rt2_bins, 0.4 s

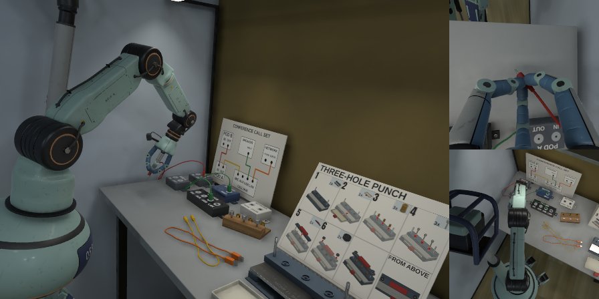R 217 436 116, -48 -8 -87, 5 99 -12, 2, tips 0 -6 141, 10 2 143, -10 2 143. Base. Camera 242 -911 539, 19 95 -23, 98 -18 7

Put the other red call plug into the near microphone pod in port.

0 144 152 136 182 127 143 255 128 128 128 128 128 128 129 128 128 128 128 128
